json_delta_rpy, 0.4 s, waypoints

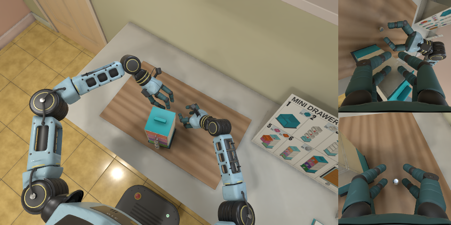R 597 44 923, 18 70 -70, 97 -23 3, 34, tips 18 -25 131, 19 25 131, -19 24 131, -19 -24 131. L 557 122 1037, -4 -72 -69, 16 -69 71, 12, tips 19 14 131, 19 -14 131, -19 -15 132, -19 15 131. Base. Camera 253 -72 1855, 31 19 -93, 51 -86 0

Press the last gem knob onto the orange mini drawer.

{"right": {"position": {"x": 5.3, "y": 4.2, "z": -0.6}, "rotation": {"roll": 0.2, "pitch": 1.3, "yaw": -1.9}, "thumb": {"thumb_x": 0.0, "thumb_y": 0.2, "thumb_z": 0.0}, "index": {"index_x": 0.0, "index_y": 0.4, "index_z": 0.0}, "middle": {"middle_x": 0.0, "middle_y": -0.4, "middle_z": 0.6}, "ring": {"ring_x": 0.0, "ring_y": 0.1, "ring_z": 0.1}}, "left": {"position": {"x": -0.2, "y": -0.1, "z": 0.1}, "grip": 0.12, "thumb": {"thumb_x": 0.0, "thumb_y": 0.2, "thumb_z": 0.1}, "index": {"index_x": 0.0, "index_y": -0.3, "index_z": 0.1}, "middle": {"middle_x": 0.0, "middle_y": 0.1, "middle_z": -0.2}, "ring": {"ring_x": 0.0, "ring_y": 0.1, "ring_z": 0.0}}}
